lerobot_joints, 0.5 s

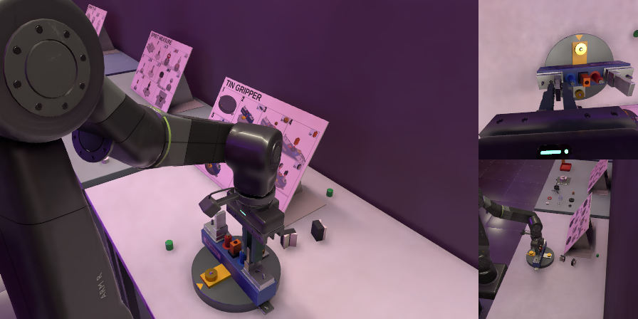R joints -26 13 103 0 64 -152, 403 93 116, 0 0 -100, 5 100 0, 14. Torso joints 385. Base. Camera 83 -276 613, 53 68 -51, 79 -61 0
{"j1.pos": -25.7, "j2.pos": 13.2, "j3.pos": 103.3, "j4.pos": 0.1, "j5.pos": 63.6, "j6.pos": -151.8, "grip.pos": 13, "t1.pos": 384.9, "forward.pos": 0.0, "left.pos": 0.0, "turn_left.pos": 0.0}

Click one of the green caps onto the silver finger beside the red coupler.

{"j1.pos": -27.1, "j2.pos": 8.6, "j3.pos": 101.0, "j4.pos": -0.3, "j5.pos": 68.4, "j6.pos": -151.3, "grip.pos": 27, "t1.pos": 384.9, "forward.pos": 0.0, "left.pos": -0.1, "turn_left.pos": 0.0}
